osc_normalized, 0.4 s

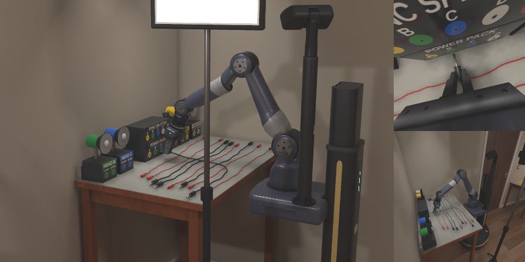R 611 12 841, 38 0 -93, 1 -100 0, 14. Base. Camera -654 2156 1563, 45 -86 -25, -89 -46 0

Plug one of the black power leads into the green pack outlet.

[0.034, 0.021, -0.033, 0.000, 0.000, 0.000, 1.00, 0.000, 0.000, 0.000]
